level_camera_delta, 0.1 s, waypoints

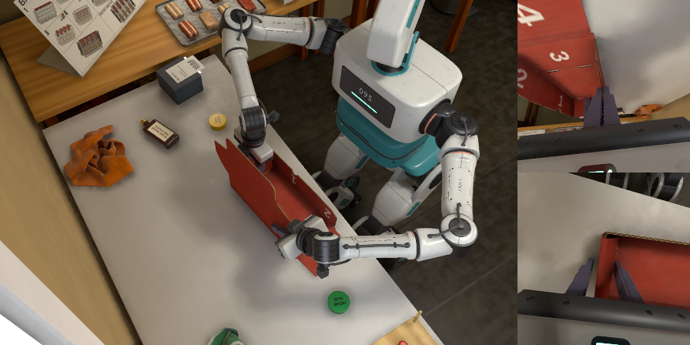R -62 1365 903, -3 100 4, 60 5 -80, 43. L 7 1313 677, -43 69 58, -79 2 -61, 2. Base. Camera 1388, -3 84 55, 100 3 0

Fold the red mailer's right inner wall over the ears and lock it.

R503501495500501501457 L503506497500502500498 B500500500
